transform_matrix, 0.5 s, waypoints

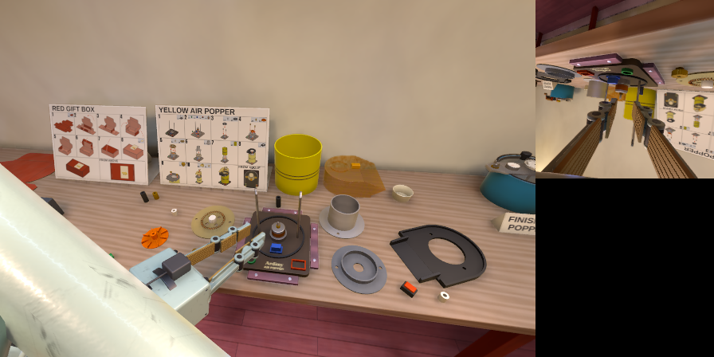R 544 458 90, 83 -49 -26, 51 86 0, 34. Base. Camera 202 349 545, 77 13 -62, 14 -99 -3
matrix: -0.220 0.512 0.830 0.544 0.136 0.859 -0.494 0.458 -0.966 0.004 -0.258 0.090; gripper: 0.034
base: 0.000 0.000 0.000

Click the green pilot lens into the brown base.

matrix: -0.242 0.860 0.449 0.534 0.407 0.510 -0.758 0.515 -0.881 0.000 -0.473 0.091
